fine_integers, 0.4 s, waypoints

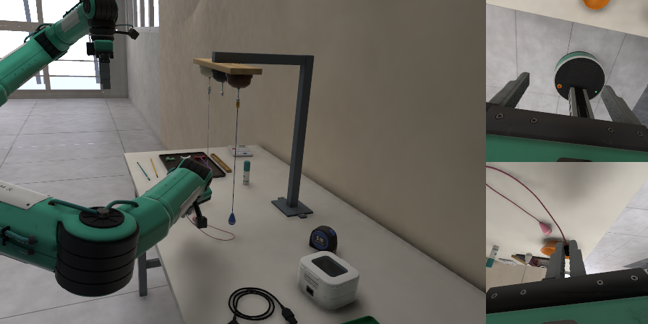R 623 -55 80, 9 65 -75, -96 -16 -25, 8. L 448 224 400, 0 0 -100, 0 -100 0, 110. Camera 386 -972 548, 38 87 -32, 92 -38 5
62338,-5471,8038,-19571,15205,4699,795,44811,22423,39968,31382,28,-33,11000

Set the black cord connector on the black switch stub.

63002,-4293,12034,-14823,14713,6647,15,44799,22419,39971,31392,29,-11,11000
